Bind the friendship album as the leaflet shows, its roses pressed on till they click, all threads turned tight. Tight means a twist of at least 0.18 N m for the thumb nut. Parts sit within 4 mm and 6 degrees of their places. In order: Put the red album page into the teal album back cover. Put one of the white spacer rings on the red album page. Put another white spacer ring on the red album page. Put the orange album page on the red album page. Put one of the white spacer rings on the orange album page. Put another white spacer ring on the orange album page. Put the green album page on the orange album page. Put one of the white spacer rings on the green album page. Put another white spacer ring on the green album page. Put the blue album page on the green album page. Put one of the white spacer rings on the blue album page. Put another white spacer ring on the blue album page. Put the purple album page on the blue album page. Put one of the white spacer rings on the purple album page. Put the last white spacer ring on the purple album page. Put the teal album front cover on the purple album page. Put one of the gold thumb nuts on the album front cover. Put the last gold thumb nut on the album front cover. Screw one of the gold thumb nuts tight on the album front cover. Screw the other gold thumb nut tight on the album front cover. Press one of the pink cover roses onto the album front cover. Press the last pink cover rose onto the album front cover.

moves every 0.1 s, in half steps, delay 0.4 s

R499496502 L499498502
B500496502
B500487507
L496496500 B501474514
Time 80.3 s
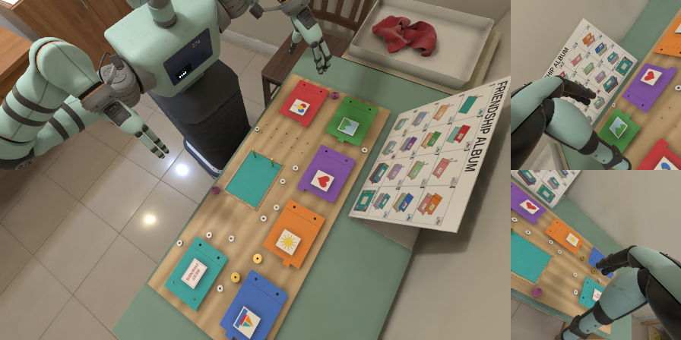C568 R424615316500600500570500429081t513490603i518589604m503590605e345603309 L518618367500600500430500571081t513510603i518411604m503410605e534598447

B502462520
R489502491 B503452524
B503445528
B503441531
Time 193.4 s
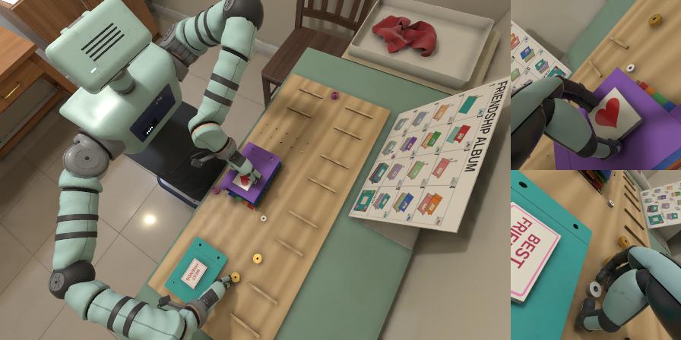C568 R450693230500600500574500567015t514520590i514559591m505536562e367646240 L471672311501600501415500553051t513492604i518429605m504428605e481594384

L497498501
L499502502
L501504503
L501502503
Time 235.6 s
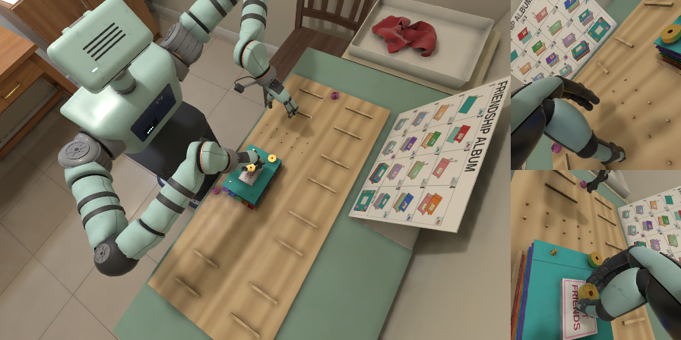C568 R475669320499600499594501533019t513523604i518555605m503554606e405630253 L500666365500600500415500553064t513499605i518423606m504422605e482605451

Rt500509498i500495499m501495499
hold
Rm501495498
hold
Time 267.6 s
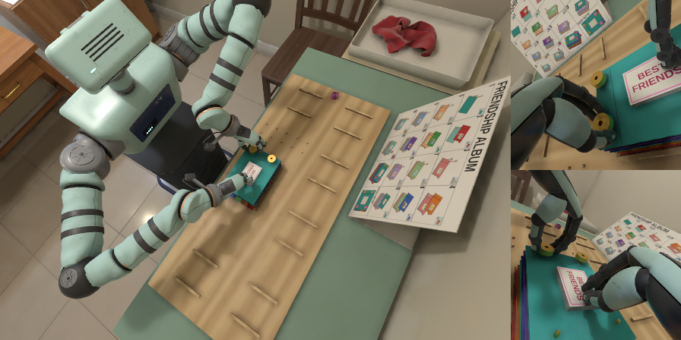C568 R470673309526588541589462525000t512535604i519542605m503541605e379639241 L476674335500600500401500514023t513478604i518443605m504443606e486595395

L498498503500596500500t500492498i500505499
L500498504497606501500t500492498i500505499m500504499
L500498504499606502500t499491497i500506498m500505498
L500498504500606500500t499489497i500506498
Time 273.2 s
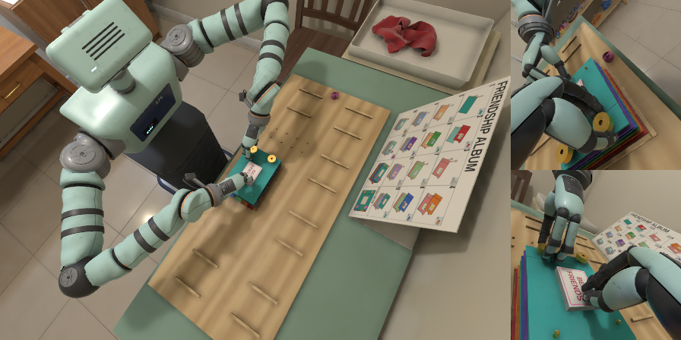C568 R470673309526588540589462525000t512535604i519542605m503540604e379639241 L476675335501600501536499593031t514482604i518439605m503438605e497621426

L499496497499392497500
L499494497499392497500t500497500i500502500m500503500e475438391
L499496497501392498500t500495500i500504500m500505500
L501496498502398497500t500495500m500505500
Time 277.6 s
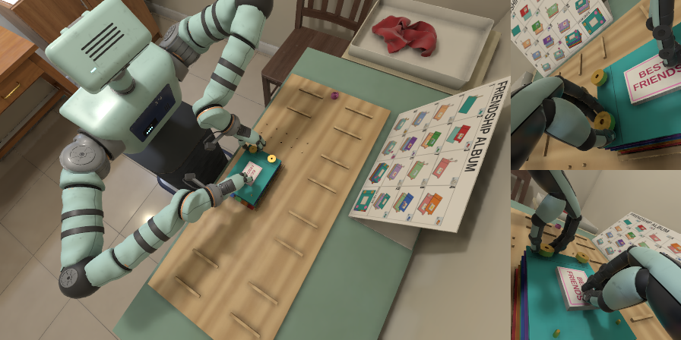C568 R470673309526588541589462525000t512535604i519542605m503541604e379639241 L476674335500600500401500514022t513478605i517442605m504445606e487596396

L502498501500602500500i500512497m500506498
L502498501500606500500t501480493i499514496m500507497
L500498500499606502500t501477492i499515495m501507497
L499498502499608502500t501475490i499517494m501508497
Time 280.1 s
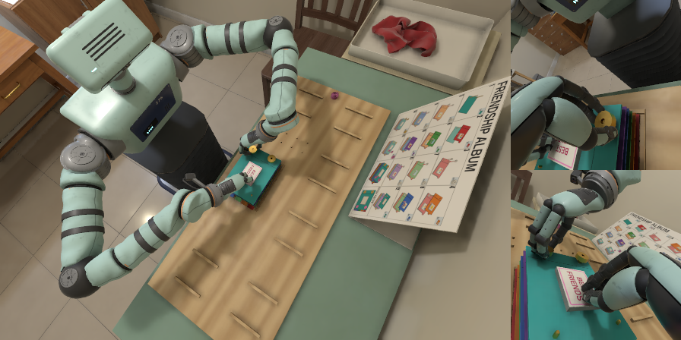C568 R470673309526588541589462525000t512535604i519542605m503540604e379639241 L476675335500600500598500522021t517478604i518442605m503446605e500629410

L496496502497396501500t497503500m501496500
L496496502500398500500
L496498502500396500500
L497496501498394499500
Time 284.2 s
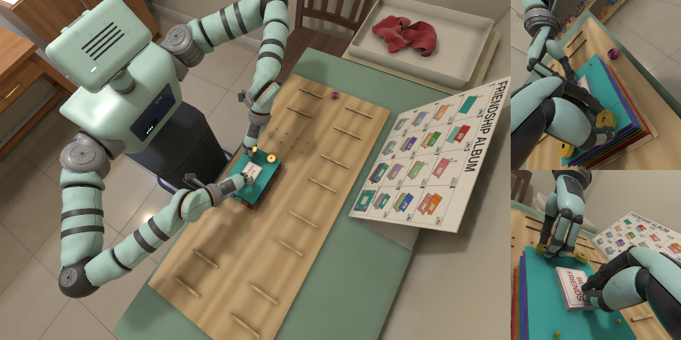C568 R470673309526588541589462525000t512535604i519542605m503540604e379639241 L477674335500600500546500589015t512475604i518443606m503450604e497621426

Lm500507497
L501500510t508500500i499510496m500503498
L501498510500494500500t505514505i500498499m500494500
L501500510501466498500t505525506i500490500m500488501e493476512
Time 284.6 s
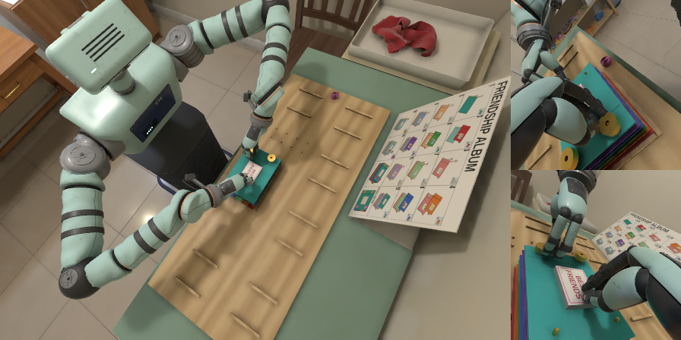C568 R470673309526588541589462525000t512535604i519542605m503542605e379639241 L476674334500600500554500584000t505457598i519450605m504451604e498622425

L501502510503436499500t505528507i500488500m500489501
L499502511502422501500t507532507i499489501
L498502512500418500500t510535507i500496500
L497504514500418500500t512539507
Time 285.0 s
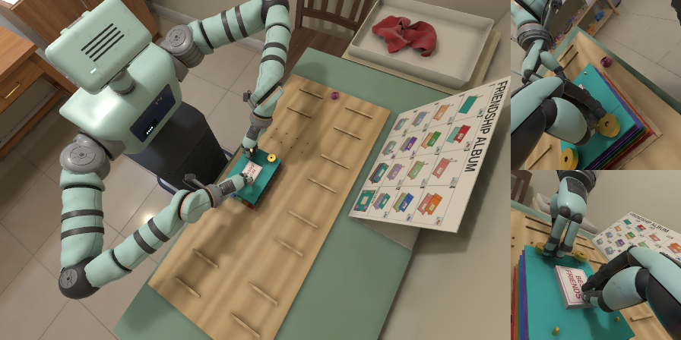C568 R470673309526588541589462525000t512535604i519542605m503541605e379639241 L476674334500600499552501585000t505457597i518449605m504449604e498622425

L495504513500418500500t513523509i500503500m500503500
L499510506500418500500t506507504i500504500m500505500
L503500499498424499500t500493500
L501496498498452496500t498490499i500504500m500505500
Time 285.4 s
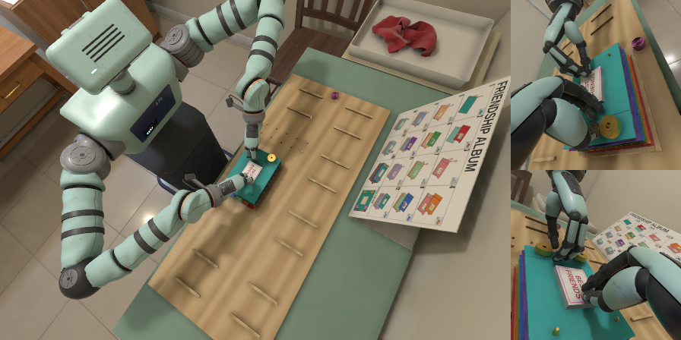C568 R470673309526588541589462525000t512535604i519542605m503541605e379639241 L477674334500600500501500600010t504461597i518437605m504439605e495613427

Rt500502499 Lt498492499i500504500m500505500
Lt499497500i500504500m500505500
L500496500500500500500t500500499i500504500m500505500
Lt500498499i499500500m500501500
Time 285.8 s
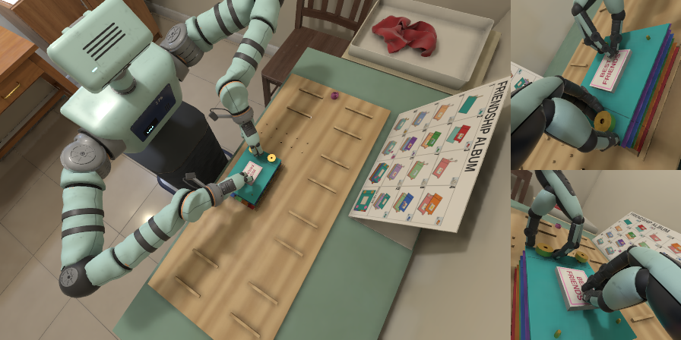C568 R470673309526588541589462525000t512535604i519542605m503540604e379639241 L476675336499600501444499583028t514482605i518441605m504443605e494608419

Lt501487497i500505499m500502499
L497498501500506500500t502476493i500511496m500505497
L497498501500544500500t503471489i500516494m500508496
L499498502502586501500
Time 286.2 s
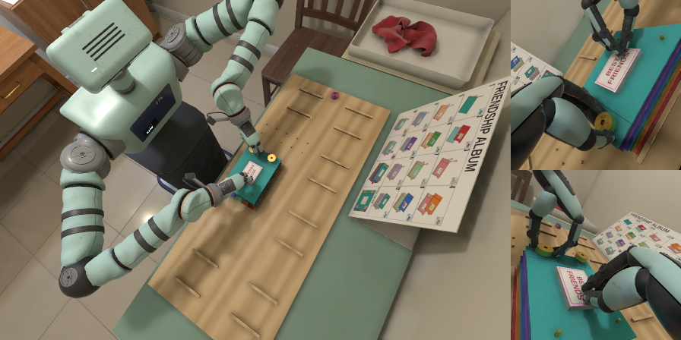C568 R470673309526588541589462525000t512535603i519542605m503541604e379639241 L476675335500600500438500579021t513480605i518444605m504447606e494607417

L499498502502600501500i499517494m501508497
L498496499499596502500t497475490
L498496499497566501500t493476491i498519493
L500496500497526501500t491477491m501509496
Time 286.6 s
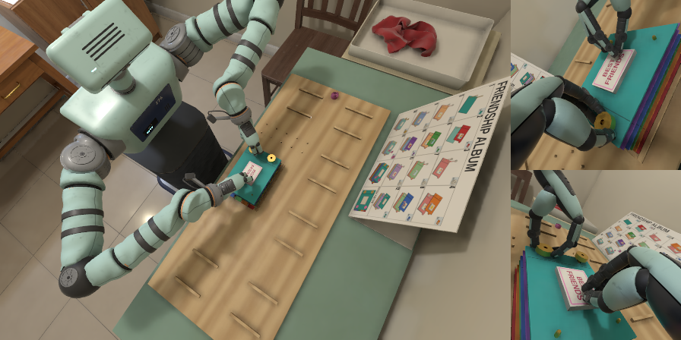C568 R470673309526588541589462525000t512535603i519542605m503540604e379639241 L476675335500600501450499587018t514477604i518445605m503448605e495609421

hold
Lt488477490
Lt489480493i501516495m501508497
L497496501t495492498i501507498m500503499
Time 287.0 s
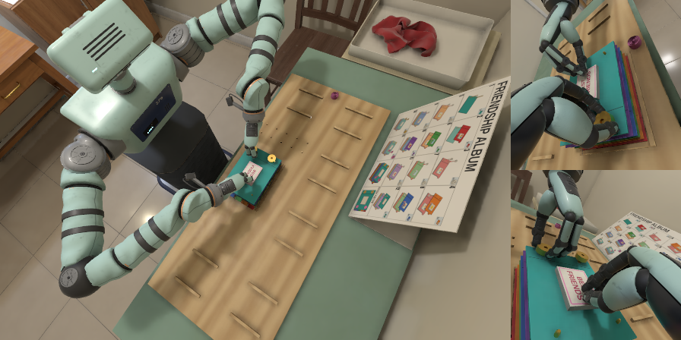C568 R470673309526588541589462525000t512535603i519542605m503540604e379639241 L476675335500600501513499599015t522474604i517445605m503448605e495615428

L497494501500500500500t500501500i500499500m500499500
L496494502500468500500
L496494502501428498500t500501500i499498500m500498500
Rt501503499 L497492501501406498500t500502500i499498500m500498500
L498492499498396499500t499505500i500496500m500496499
L500492500498394499500t495508500i501492500m501491499
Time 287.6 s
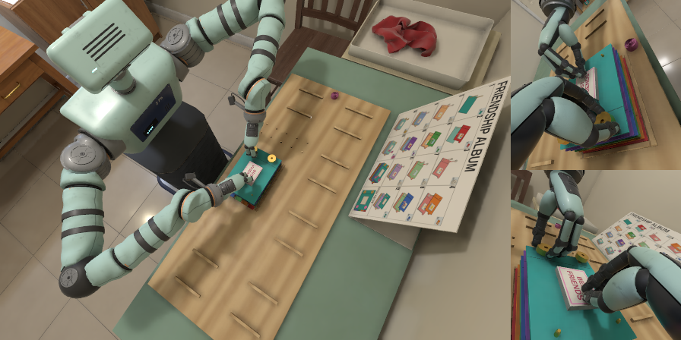C568 R470673309526588541589462525000t512535603i519542605m503541604e379639241 L476674335500600500514500599017t523475604i517444605m503448605e495615428

L500492500498394499500t493504500i501496500m501493499
L504486498499420497500t493505500i501496500m501494500
L511478493502464497500t495504500i501498500m500497500
L525476484501484498500i501499500
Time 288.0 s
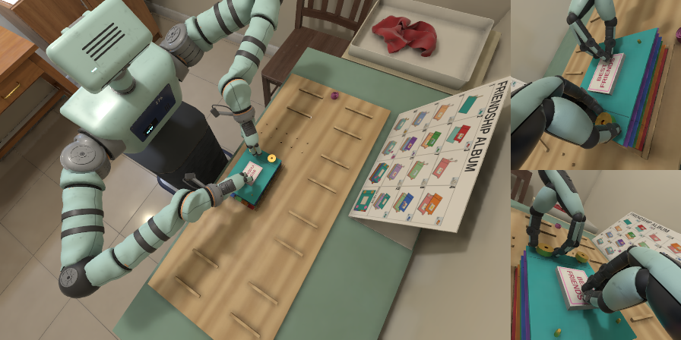C568 R470673309526588540589462525000t512535603i519542605m503541604e379639241 L476674335499600501451499587023t522477604i516441605m503444606e494608421

Rt501503500 L544480475501478498500t498503500
L552488470501472498500
L547494469500470500500
L536500477500470500500
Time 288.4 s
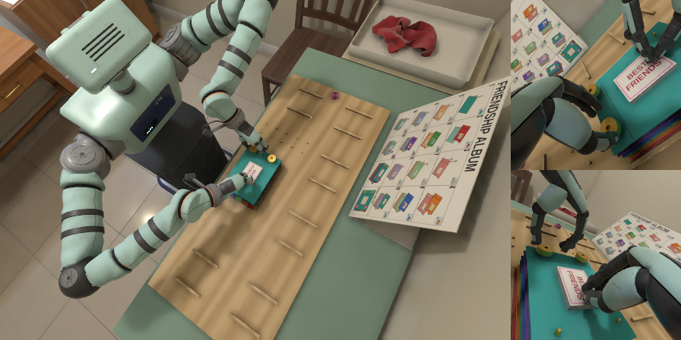C568 R470673309526588541589462525000t512535603i519542605m503541605e379639241 L477671334500600500412500547035t515484604i517435605m504436605e490599407

L524508486499472497500
L511514493499480497500
L503516499500490500500t499500500i500501500
L499514502t499495500i500505500m500504500
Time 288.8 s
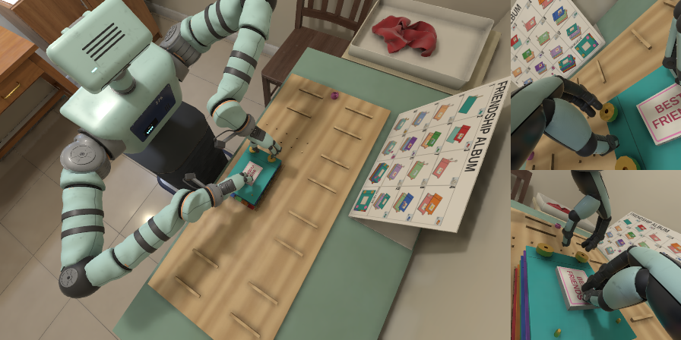C568 R470673309526588541589462525000t512536604i519542605m503541604e379639241 L488669328499600500404499529039t513486604i518435605m503435605e489598401

L499508502
L499504502i500505500m500504500
Lt500496500i500505500m500504500
L499498502i500505500m500504500
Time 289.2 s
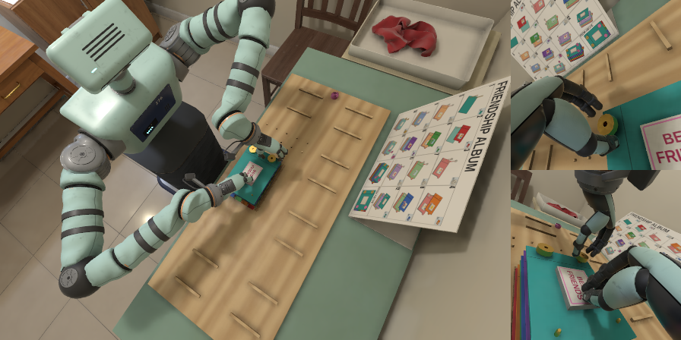C568 R470673309526588541589462525000t512536604i519542605m503541605e379639241 L491672325500600501401500514039t513486604i518435605m503435605e488598395

Rt500502499 Lt500497500i500505500m500504500
Lt500497500i500505500m500504500
Lt500497500i500501499m500504500
L499498502500526500500t500499500m500504500
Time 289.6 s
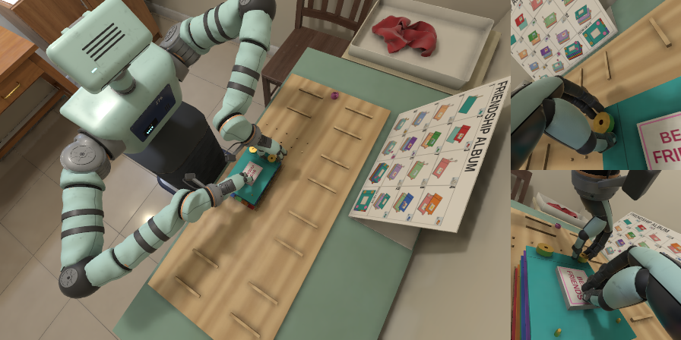C568 R470673309526588541589462525000t512536604i519542605m503541605e379639241 L491673325500600501401500514029t512482604i518441605m503440605e488599394

L497498501500568500500t500501500i500502499m500500501
L499498502497592501500t500494499i500507499m500501499
L500498504497598501500t501488497i500510498m500503498
L498498503500600500500t501484496i499512497m500505498e518544577
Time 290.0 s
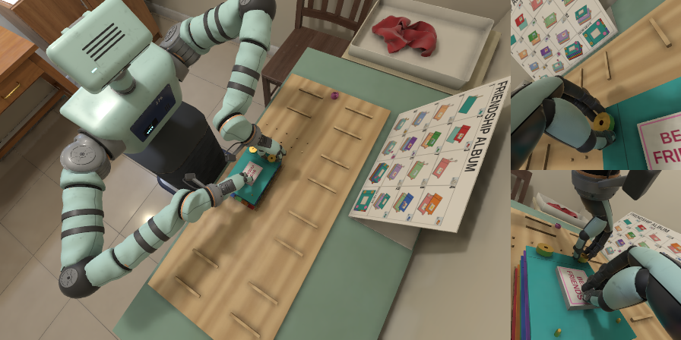C568 R470673309526588541589462525000t512536604i519542605m503541604e379639241 L491673325500600501401500514022t513479604i518444606m503444605e488599394

L498498503500600500500i499512497
L499496502499600502500i499513496
L499498502499600502500m501505498
L499498502499600502500
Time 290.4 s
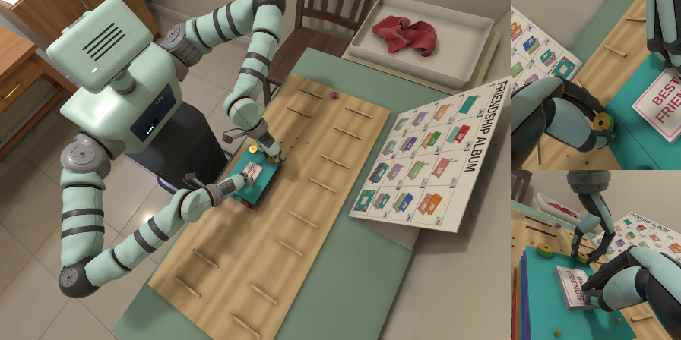C568 R470673309526588540589462525000t512536604i519542605m503541604e379639241 L491674325500600501428499569020t513478604i518445605m503445605e495609411

L499498502498598503500
L499498502498600503500
L499498502499600502500m500504499
L499496502499600502500t501493499i500506499m500502500
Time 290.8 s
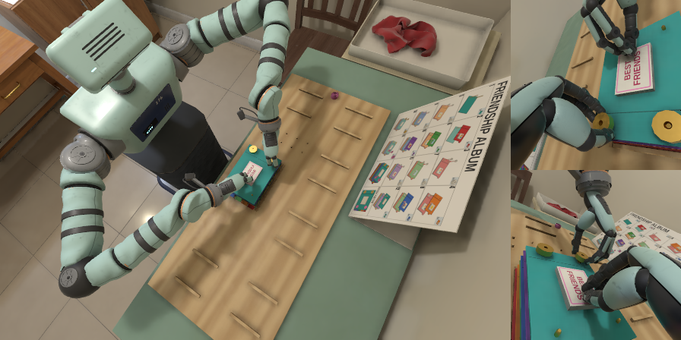C568 R470673309526588540589462525000t512536604i519542605m503541604e379639241 L491674326501600502496499600019t512477604i518445605m503445605e497617421

L499496502500600500500t500501500i500499500m500499500
L497498501500546500500
L497498501502464501500t500502500i500499500m500498500e502512524
L499498502502416501500t500502500i500498500m500498500
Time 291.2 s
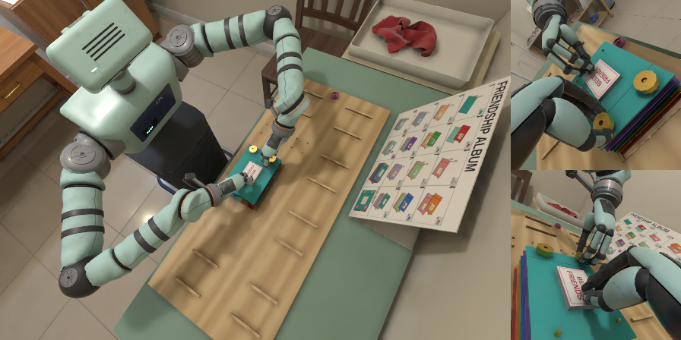C568 R470673309526588540589462525000t512536604i519542605m503541604e379639241 L491674326500600500573500568019t512477604i518445605m503445605e500630410

Rt501503499 L499496502500402500500t500503500i500496500m500496500
Ri499497499 L497496501500400500500t500504500i500495500m500496500
L498496499500400500500t500503500m500496500
L498496499498400499500
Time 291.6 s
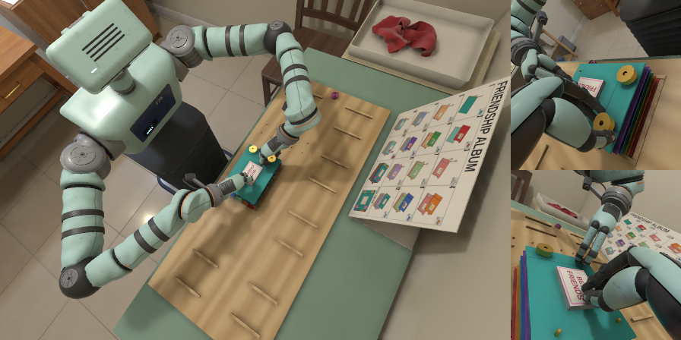C568 R470673309526588541589462525000t512536604i519542605m503541605e379639241 L491674326500600500584500554023t512479605i518444606m503444605e500632408

L497496501498400499500
L498496499498402499500
L499496497498400499500
Rt501502499 L498496499498400499500
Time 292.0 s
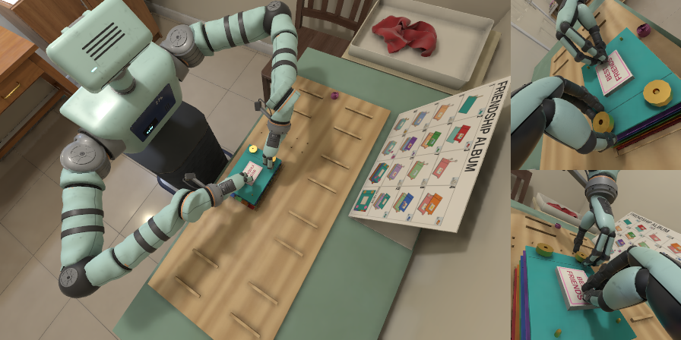C568 R470673309526588540589462525000t512536604i518542605m503541604e379639241 L491674326500600501524499597031t512483605i518439606m503440605e499625420

L498496499500400500500t500498500i500502500e485454420
L501496498501398498500t500494500i500506500m500505500
L501496498502400497500
L500494500500426496500t500495500i499507500m500505500
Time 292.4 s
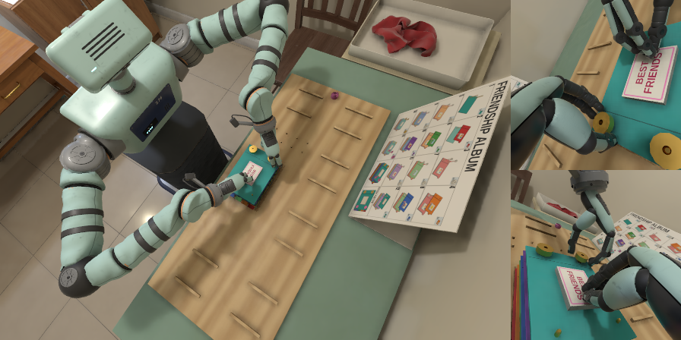C568 R470673309526588540589462525000t512536604i518542605m503541604e379639241 L491674326499600501450499587032t512483605i518438606m503439605e497616417

Ri500498499 L499494502500466496500t501500500i499507500m500505500
Lt501500500i500503500m500505500
Li500501499m500503500
Rt500502499 Lt501492498i500507498m500501499
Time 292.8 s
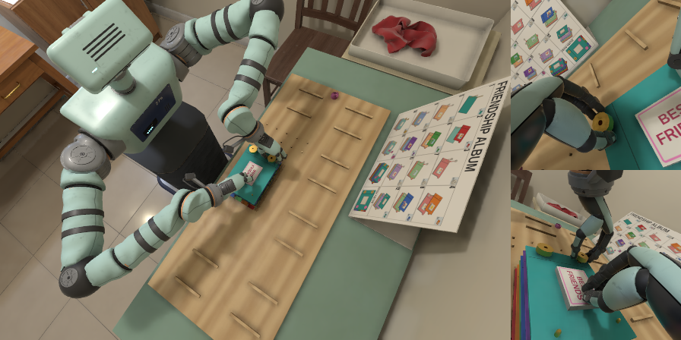C568 R470673309526588541589462525000t512535603i518542605m503541604e379639241 L491674325499600500404499529024t512479605i518443606m503442605e492605400

L499498502502526501500t501485496i499511496m500502498
L497498501502568501500i499510497
L498498503499592502500t501488497
L498498503497598501500t501487497i500510497e526550588
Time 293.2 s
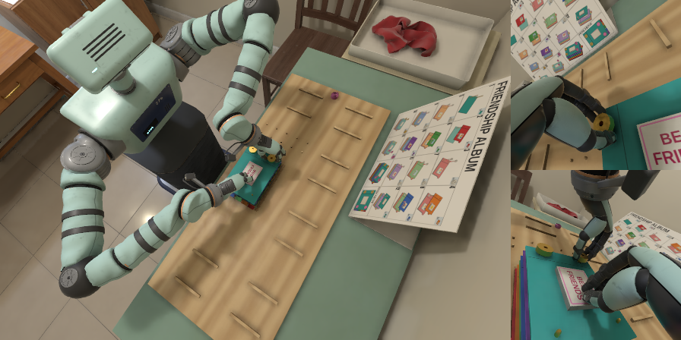C568 R470673309526588541589462525000t512535603i519542605m503541604e379639241 L491673325500600500401500514022t513480605i518445606m503446606e490602395

L498498503498600499500t501486496i500512496m501503499
L498496503500600500500t501484496i500513496m501504499
Rt501503500 L499498502499600502500t501484495
L499498502499600502500
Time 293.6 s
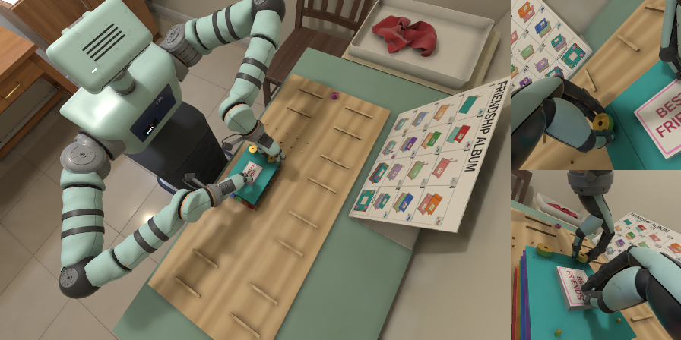C568 R470673309526588541589462525000t512535603i519542605m503541604e379639241 L491674325500600501416499554020t512478604i517446606m503445605e495610407

L499496502499598502500
L499498502499598502500
L499498502499600502500
L499498502501600503500t502485496
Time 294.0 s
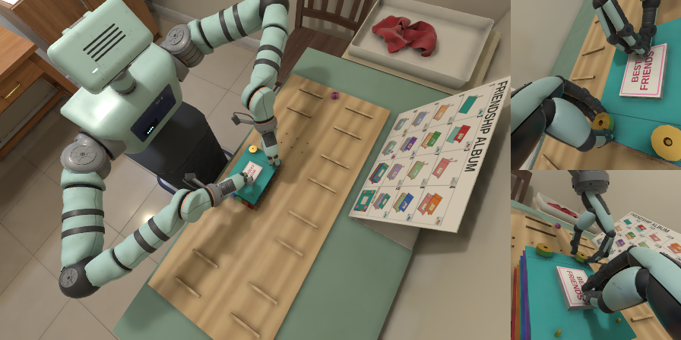C568 R470673309526588540589462525000t512535603i519542605m503541604e379640241 L491674326501600501477499597019t512477604i519446606m504445605e497618420

L499496502501600503500t501493498i499506498m500502499
L498496499501600503500t500501500i500500499m500500499
L498498499500546500500i500499500m500499500
L497496501501464498500t499501500i500498500m500498500e500492528
